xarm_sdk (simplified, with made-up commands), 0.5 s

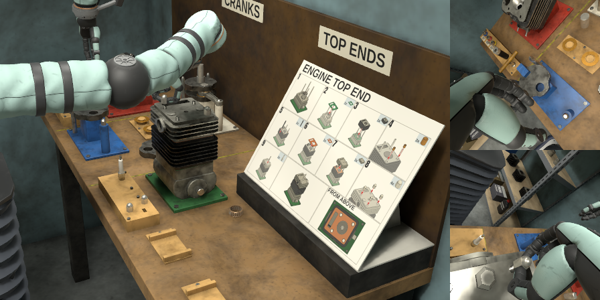R 542 -31 1004, 0 0 -100, -61 79 1, 4, tips 15 27 90, 15 49 92, 6 38 53. L 455 230 1047, -1 -42 -91, 0 -91 42, 32, tips 13 -16 105, 20 -61 105, 5 -62 105. Base. Camera 96 -1165 1477, 42 79 -44, 89 -46 2
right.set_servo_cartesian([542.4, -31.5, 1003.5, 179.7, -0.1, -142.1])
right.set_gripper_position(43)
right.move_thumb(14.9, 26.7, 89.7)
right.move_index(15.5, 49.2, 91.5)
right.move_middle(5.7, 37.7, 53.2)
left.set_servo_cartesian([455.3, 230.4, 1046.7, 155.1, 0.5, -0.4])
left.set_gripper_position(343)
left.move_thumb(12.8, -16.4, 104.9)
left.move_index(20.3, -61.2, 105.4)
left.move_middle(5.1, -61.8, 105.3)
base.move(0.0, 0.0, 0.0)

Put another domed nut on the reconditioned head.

right.set_servo_cartesian([543.3, -29.5, 995.8, 180.1, -0.4, -142.1])
right.set_gripper_position(0)
right.move_thumb(15.3, 31.0, 88.0)
right.move_index(16.2, 44.5, 89.0)
right.move_middle(5.7, 37.7, 53.1)
left.set_servo_cartesian([455.3, 230.3, 1046.8, 155.1, 0.5, -0.4])
left.move_thumb(12.4, -16.1, 104.9)
left.move_index(20.5, -61.4, 105.8)
left.move_middle(5.0, -62.1, 105.2)
base.move(0.0, 0.1, 0.0)
